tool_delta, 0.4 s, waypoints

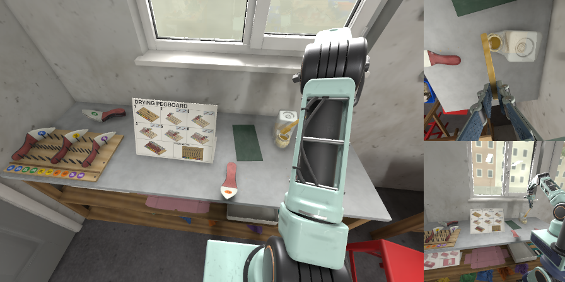R 448 488 613, 25 97 1, -3 0 100, 13. Base. Head 6 49. Camera 763, 0 75 66, 100 0 0

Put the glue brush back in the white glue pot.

R510524503501467500496 B500500500 E499500
